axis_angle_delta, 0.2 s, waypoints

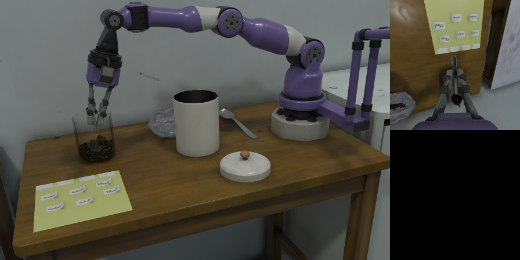R 522 12 126, 29 2 -96, 96 -2 29, 7. Camera 566 821 419, -29 -87 -39, -94 33 -4

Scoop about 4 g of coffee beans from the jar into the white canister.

position: -1.0 0.4 0.9; rotation: -0.80 0.58 0.16 3.2; gripper: 0.0
